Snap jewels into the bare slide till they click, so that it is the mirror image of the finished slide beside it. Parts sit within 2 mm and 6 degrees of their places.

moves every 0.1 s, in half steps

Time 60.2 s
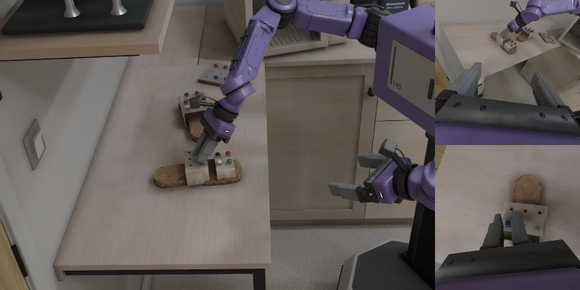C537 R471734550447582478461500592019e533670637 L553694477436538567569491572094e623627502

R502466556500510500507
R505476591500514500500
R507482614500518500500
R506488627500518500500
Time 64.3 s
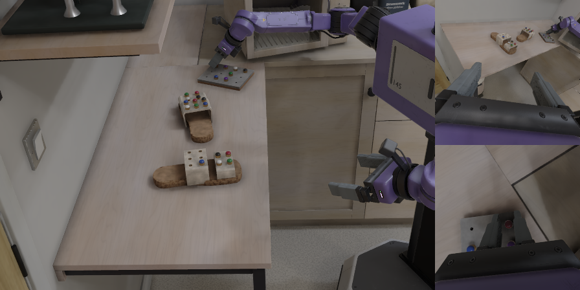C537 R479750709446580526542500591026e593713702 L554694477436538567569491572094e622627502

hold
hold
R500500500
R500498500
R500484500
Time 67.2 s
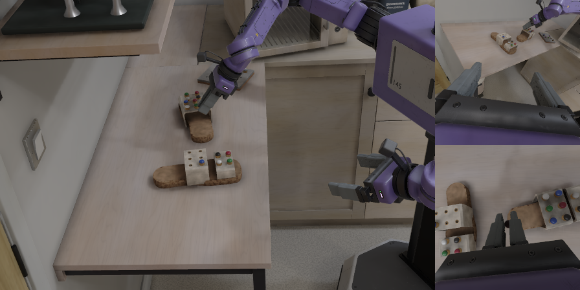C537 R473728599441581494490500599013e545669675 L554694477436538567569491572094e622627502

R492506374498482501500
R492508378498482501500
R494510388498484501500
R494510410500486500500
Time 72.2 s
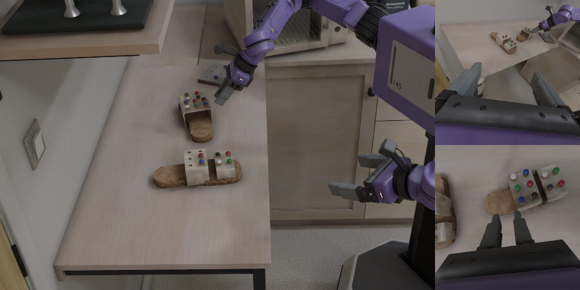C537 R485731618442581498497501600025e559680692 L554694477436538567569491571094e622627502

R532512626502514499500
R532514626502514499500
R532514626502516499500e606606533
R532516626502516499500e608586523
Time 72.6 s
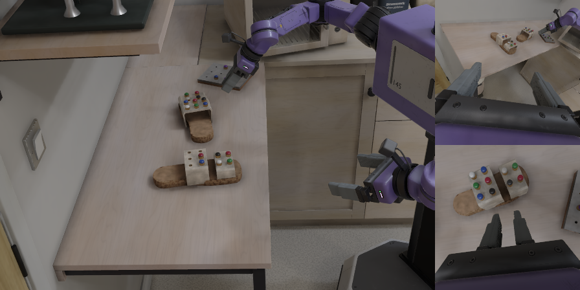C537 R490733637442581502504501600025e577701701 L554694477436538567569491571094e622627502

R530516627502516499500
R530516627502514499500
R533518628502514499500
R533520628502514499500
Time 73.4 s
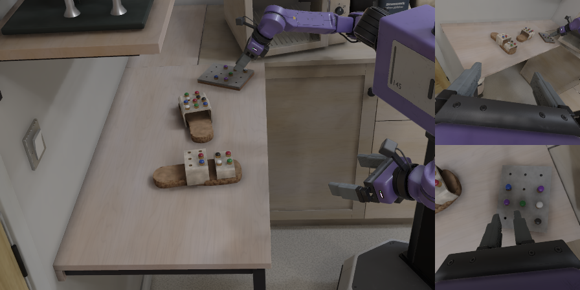C537 R502740683444582512521500598025e610718701 L554694477436538567569491571094e623627502

R523526587502510499500
R516522563500508500500
R510512535
R503504516
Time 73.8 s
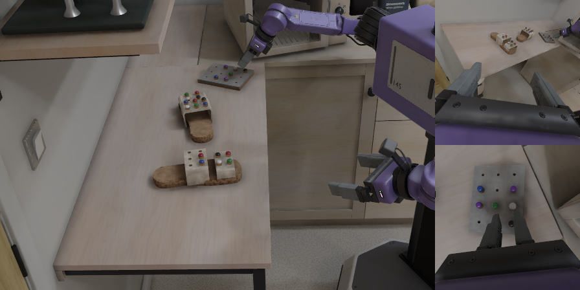C537 R505744695445582514526501597025e616720699 L554694477436538567569491571094e623627502

hold
hold
hold
R500516500
R502530499
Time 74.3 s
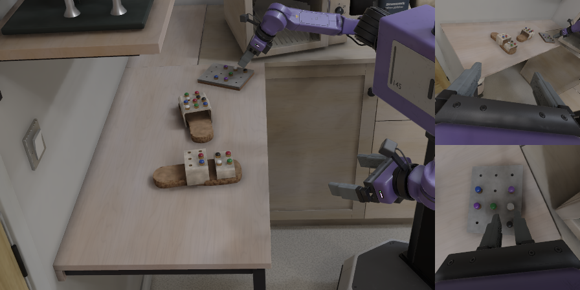C537 R505744696445582515526500597025e616720699 L554694477436538567569491572094e623627502

R502536499
R500528500e506498499
hold
R500506500
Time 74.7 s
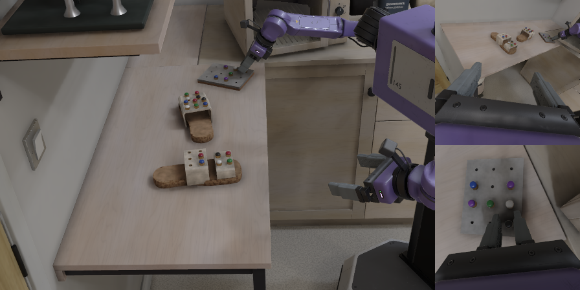C537 R505750696445582515526500596025e617721698 L554694477436538567569491572094e623627502

hold
R500500500502500499474
R500500500
hold
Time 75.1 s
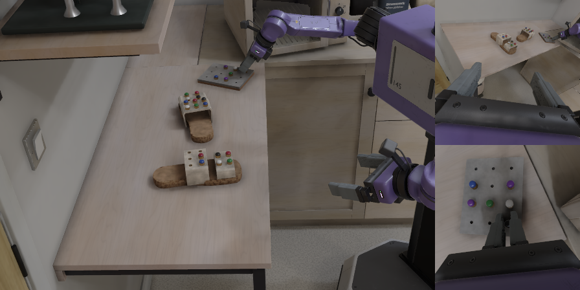C537 R505750696445582515526500596014e617720698 L554694477436538567569491572094e622627502

hold
R500498500
R500484500
R498468496
R494456477500496500500
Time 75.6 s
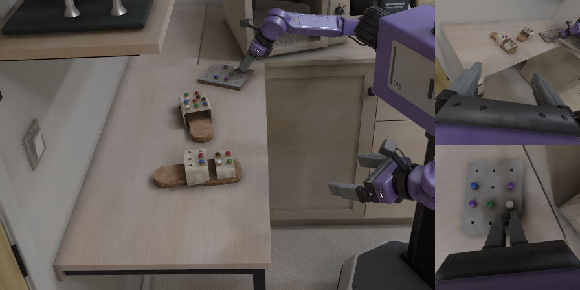C537 R505748696445582515526500596014e617720699 L554694477436538567569491572094e622627502

R487454453500494500500
R479456422500488500500
R471458399500486500500
R468462383498484501500
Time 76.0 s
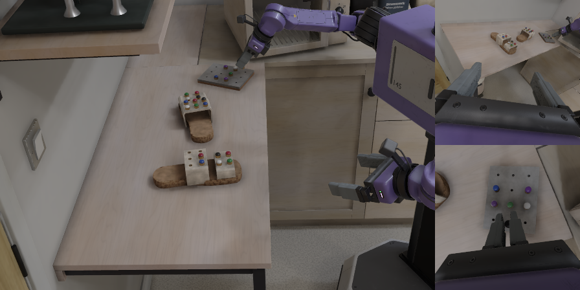C537 R502740685444582512521499598014e610716702 L554694477436538567569491572094e622627502

R465468377498484501500
R465472373498484501500
R465476373500482500500
R465478373500482500500
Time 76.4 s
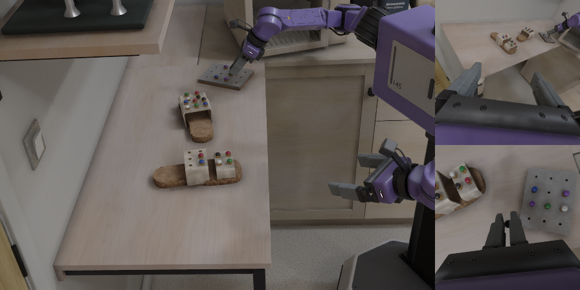C537 R497735666443582508513500599014e595710704 L554694477436538567569491572094e623627502

R465482373500482500500
R464484371498484501500
R464486371498484501500
R464488371498482501500
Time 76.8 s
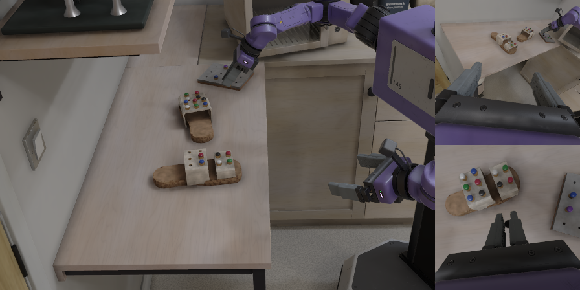C537 R491732643443582502503499600014e576698702 L554694477436538567569491572094e623627502

R464488371498482501500
R464492371498482501500
R464492371498482501500
R464494369498482501500
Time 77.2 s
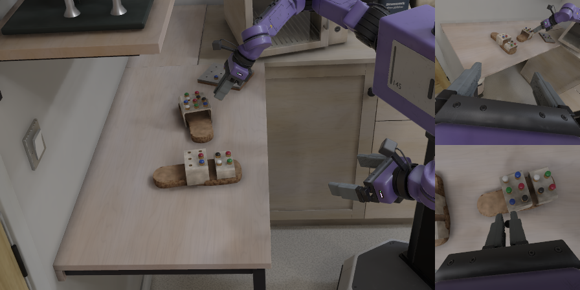C537 R483730618443582496492499600014e559680692 L554694477436538567569491572094e623627502

R464496369498482501500
R464498369498482501500
R464500371498484501500
R467502376497484499500
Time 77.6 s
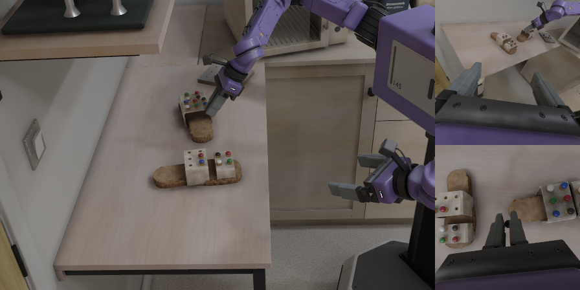C537 R477730596444582490482499598014e546669674 L554694477436538567569491572094e623627502

R469504386497484499500
R475504408498486501500
R481504431498490501500
R489504461
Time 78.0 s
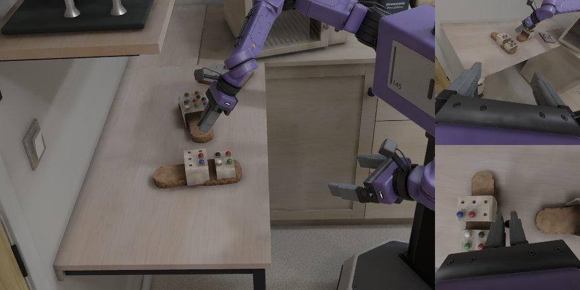C537 R473731579445582486474499597014e539666660 L554694477436538567569491572094e623627502

hold
hold
hold
hold
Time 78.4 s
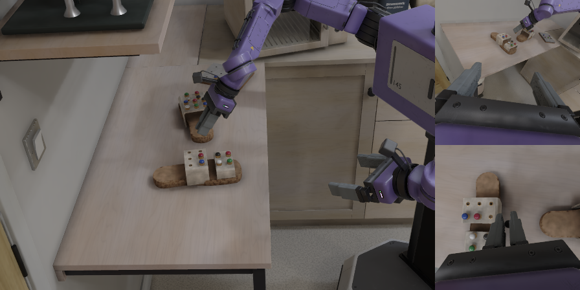C537 R472731576445582484473500596014e538666658 L554694477436538567569491572094e623627502

hold
R495500480
R491502462
R486506447
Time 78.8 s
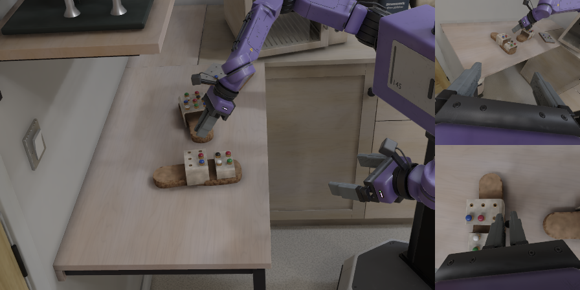C537 R471731574445582484473500596014e537666655 L554694477436538567569491572094e622627502

R488510446
R490516454
R494520468
R495522485
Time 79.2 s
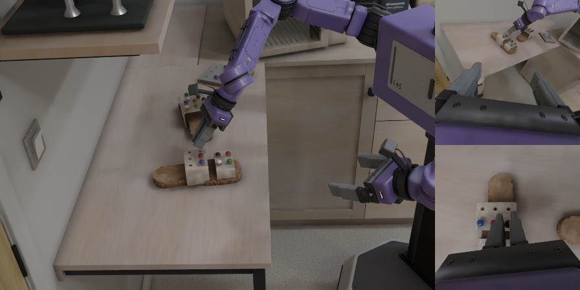C537 R469734565445582485473500596014e535667647 L554694477436538567569491572094e623627502

R497522495
R498522501
R498520501
R496522502
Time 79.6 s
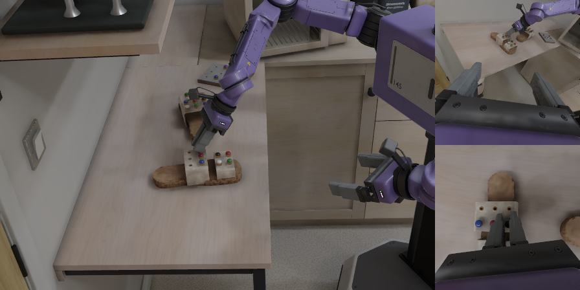C537 R469737564445582484473500596014e534669646 L554694477436538567569491572094e622627502

R496524502
R495526503
R495524503
hold
hold
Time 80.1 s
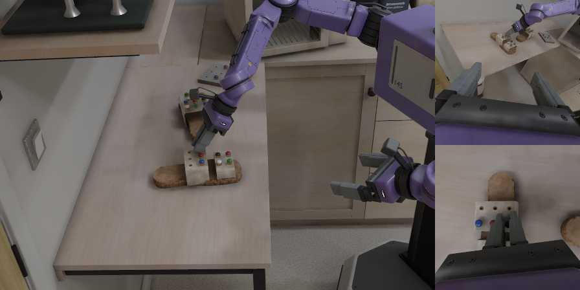C537 R469737564444581484473500596014e534669646 L554694477436538567569492572094e622627502

R498512501
R500502500501500497510
R500500500501500497505
hold
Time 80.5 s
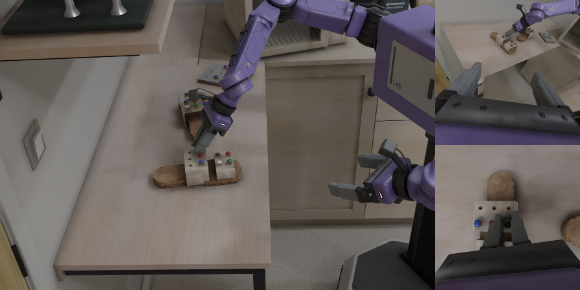C537 R469738564445582484473500596019e534669646 L553694477436538567569491572094e623627502

hold
R504492498
R502478499
R500466504
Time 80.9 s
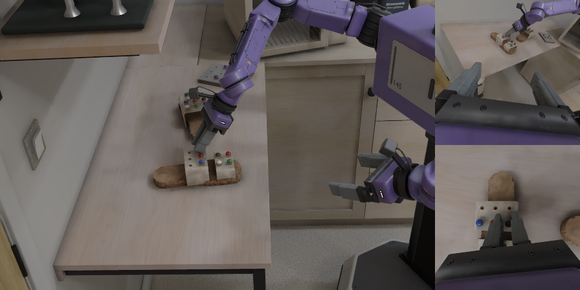C537 R469736564445582484473500596019e534668646 L554694477436538567569491572094e623627502

R505464529500504500500
R511472557500508500507
R519484593500512500500
R522490613501514502500
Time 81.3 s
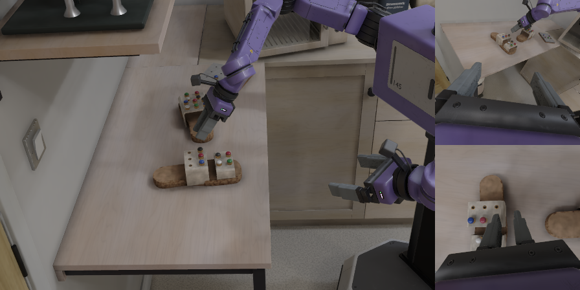C537 R471731575444582487477500597026e537666653 L554694477436538567569491571094e623627502

R526494627501516502500e539512608
R526498631500516500500
R527502633500516500500
R527504633502516499500
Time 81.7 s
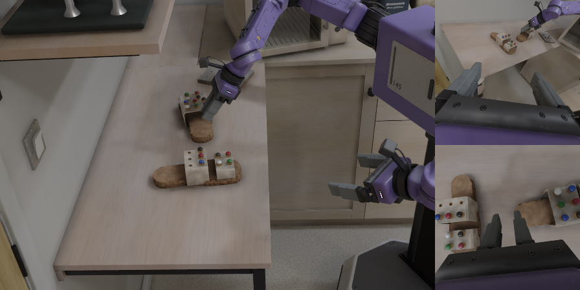C537 R476730597442581492486501599026e544669673 L554694477436538567569491571094e623627502

R527506633502518499500
R527506633502518499500
R527508633500518500500
R527510633500516500500
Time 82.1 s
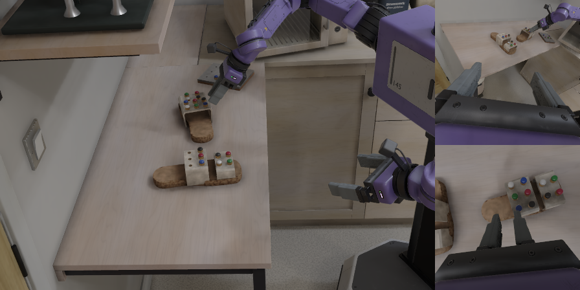C537 R480731620442581497496501600026e557678690 L554694477436538567569491571094e623627502

R527512633500516500500
R527512635502518499500
R527512635503518501500
R527514633503518501500e597588528
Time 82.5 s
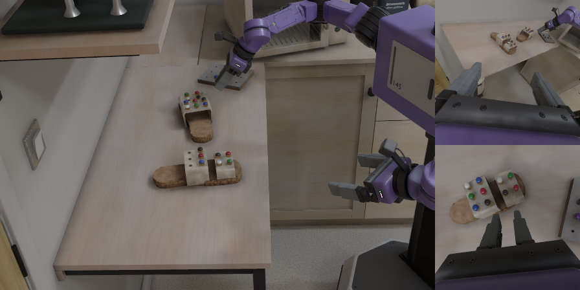C537 R485733643442581503506501600026e573698700 L554694477436538567569491571094e623627502

R525516634503518501500
R526518636502518499500
R526518638502518499500
R528520637502518499500
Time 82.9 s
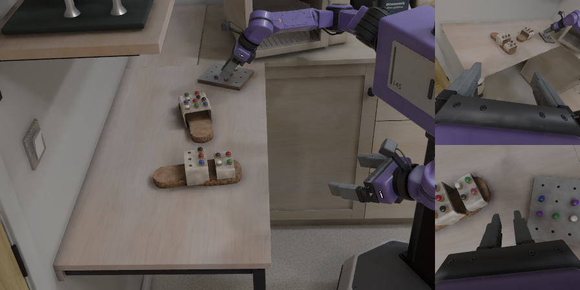C537 R489736663442581508515501599026e590710703 L554694477436538567569491571094e623627502

R527522635503518501500
R527526633503518501500
R525528625502516499500
R524528613502514499500
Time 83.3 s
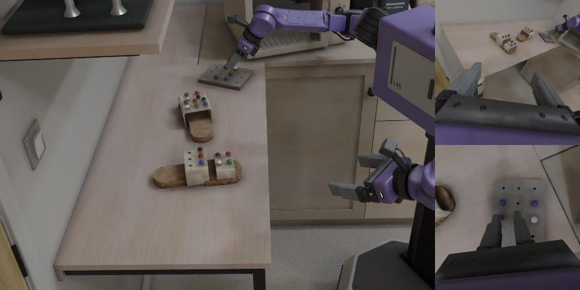C537 R494741689443581515526500597026e603716702 L554694477436538567569491571094e623627502

R518524591500512500500
R513522567501510502500
R509514538
hold
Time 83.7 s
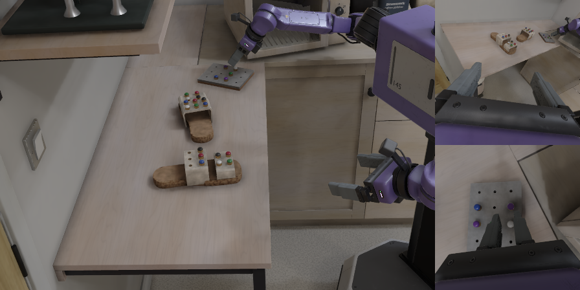C537 R497744700444581518531500595026e609719701 L554694477436538567569491572094e623627502

hold
hold
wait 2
R500516500
R500530500
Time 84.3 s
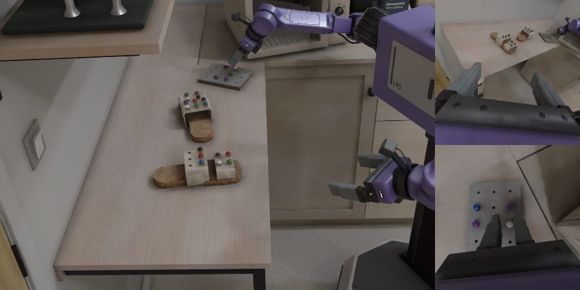C537 R497744700444581518531500595026e609719701 L554694477436538567569491572094e623627502

R500536500
R500526500
R500514500
hold
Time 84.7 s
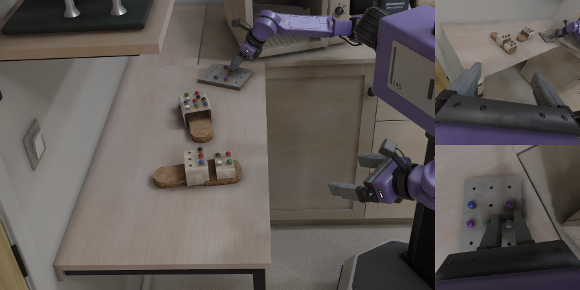C537 R497750700444581518531500595026e610720700 L554694477436538567569491572094e623627502

hold
R500500500500500500474
hold
hold
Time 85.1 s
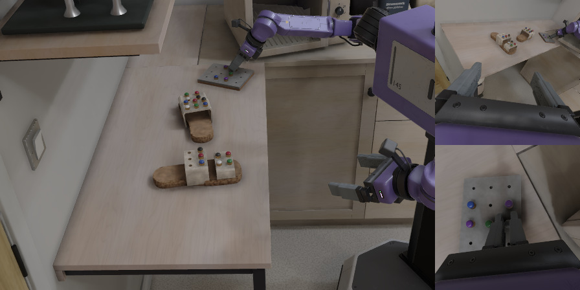C537 R497750700444581518531500595014e610720700 L554694477436538567569491572094e623627502

hold
R500498500
R500484500
R498470496
R495458476500496500500
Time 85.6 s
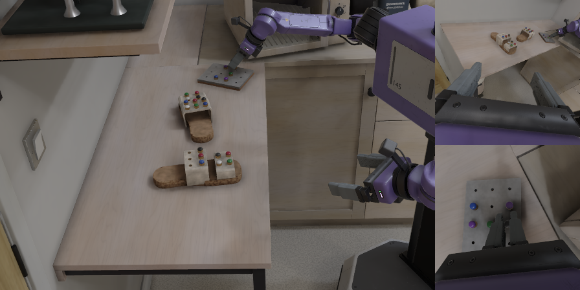C537 R497748700444581518531500595014e609720700 L554694477436538567569491572094e623627502

R492456449499492498500
R484456417499488498500
R479458393500486500500
R476462377500484500500
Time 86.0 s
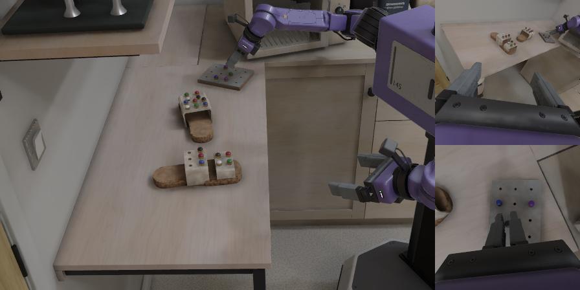C537 R494739686443581514524500597014e604716702 L554694477436538567569491572094e623627502

R475466370500482500500
R475470370500482500500
R474474369500482500500
R474476369500482500500
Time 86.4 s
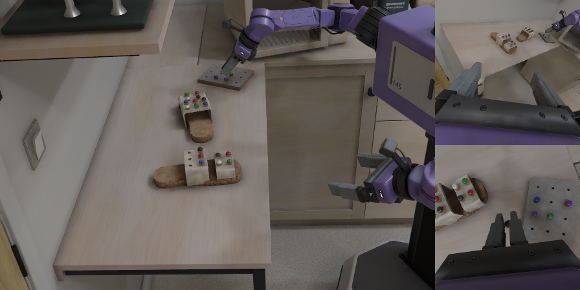C537 R490735666442581509515499599014e591709703 L554694477436538567569491572094e623627502

R473478367500482500500
R475480366498480501500
R475482366498480501500
R476484368497482499500
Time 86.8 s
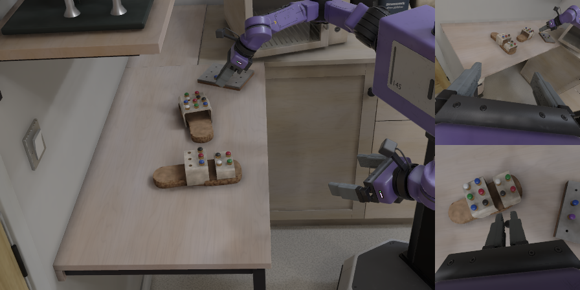C537 R485731639441581502503499600014e575698701 L554694477436538567569491572094e623627502

R473484367498482501500
R475488366498482501500
R473488365498480501500
R475490366498480501500
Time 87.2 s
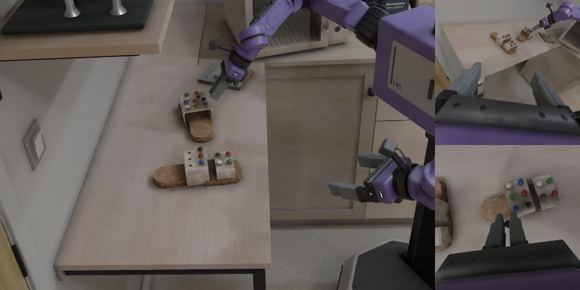C537 R481729619441581497494499600014e558680691 L554694477436538567569491572094e623627502

R474490364498482501500
R474494364498482501500
R474496362497482499500
R474498364497480499500
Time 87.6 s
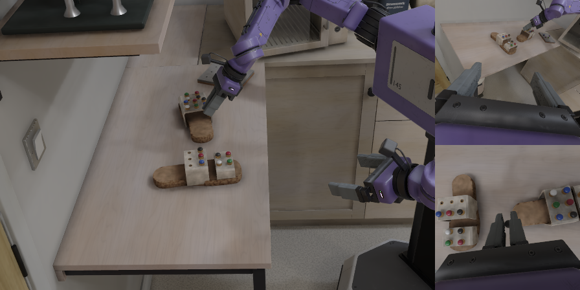C537 R476728596442581491483499599014e546668674 L554694477436538567569491572094e623627502

R474500364498480501500
R474502364498480501500
R475506366498482501500
R476510372498484501500
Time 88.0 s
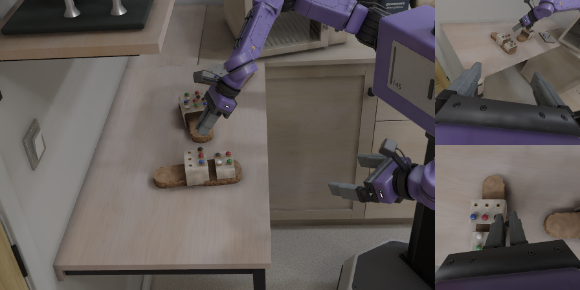C537 R472729569444581484471499596014e537665655 L554694477436538567569491572094e623627502

R477514385498484501500
R480516405498486501500
R485514430498490501500
R490508460498494501500
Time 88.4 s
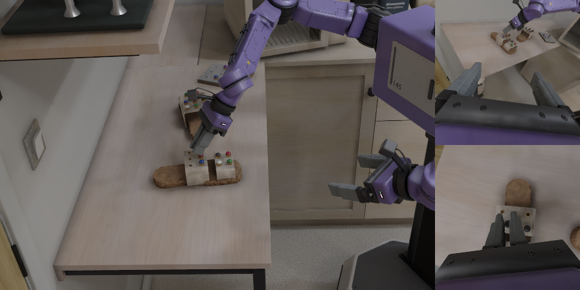C537 R469732553445581480464499593014e534667639 L554694477436538567569491572094e623627502

hold
hold
hold
hold
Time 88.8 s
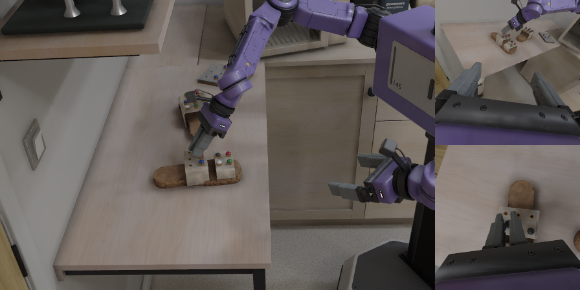C537 R468732552445581478463500593014e534668638 L554694477436538567569491572094e623627502

R487504491
R474510481
R468516478
R472518482
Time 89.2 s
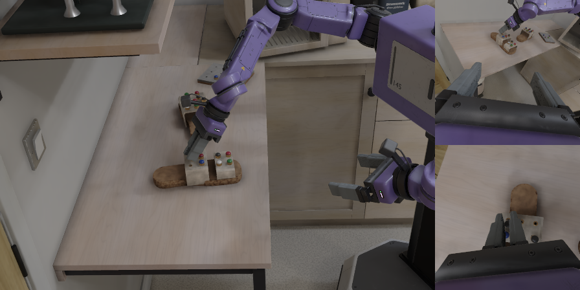C537 R464734549446581479463500593014e533670634 L554694477436538567569491572094e623627502

R482520491
R494520496
R498520501
R498518501
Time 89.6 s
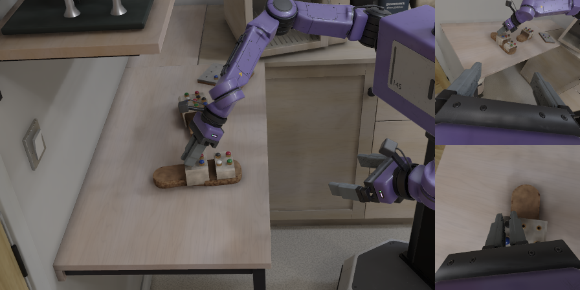C537 R463737549445581478463500593014e532672632 L554694477436538567569491572094e623627502

R496522502
R495524503
R495526503
hold
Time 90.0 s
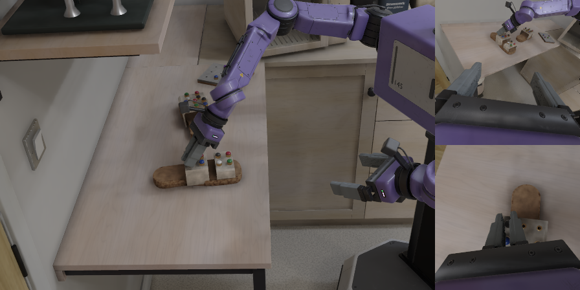C537 R463737549444580478463500593014e532673632 L555694477436538567569492572094e623627502

hold
hold
R498512501
R500502500501500497510
R500500500501500497505
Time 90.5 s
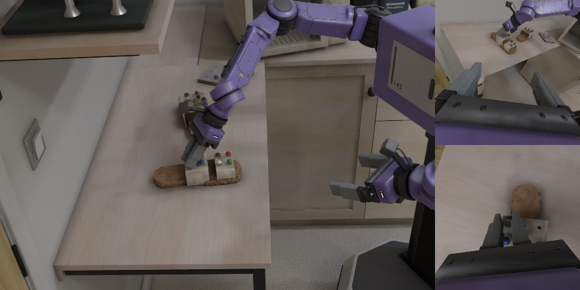C537 R463737549445581478463500593019e532673632 L554694477436538567569491572094e623627502

hold
hold
R503492501
R502480499
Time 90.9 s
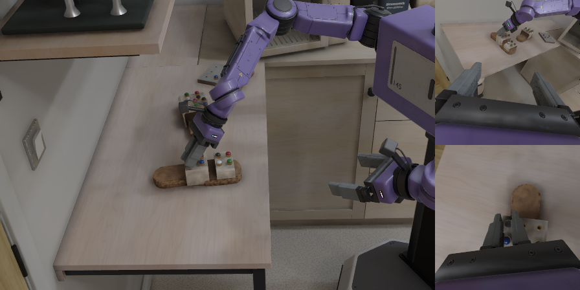C537 R463737549445581478463500593018e532672632 L554694477436538567569491572094e623627502

R500466504
R506464526500504500500
R511470557500508500507
R519482588500510500500
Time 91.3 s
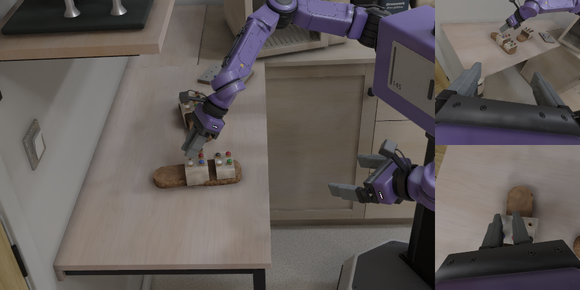C537 R464731554445581480466500594026e533669636 L554694477436538567569491571094e623627502

R522488609500512500500
R523492621500514500500
R526496627502516499500
R527498629502516499500
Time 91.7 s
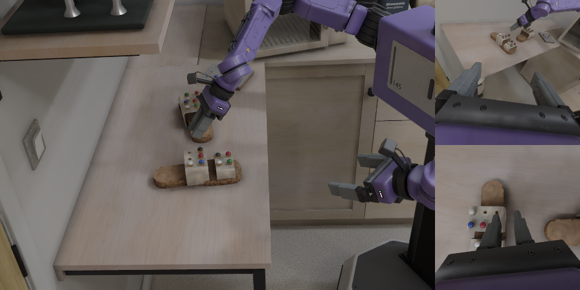C537 R468730575443581484474500596025e537666654 L554694477436538567569491571094e623627502

R527500629502516499500
R527502629502516499500
R525504630500516500500
R526506631499516498500
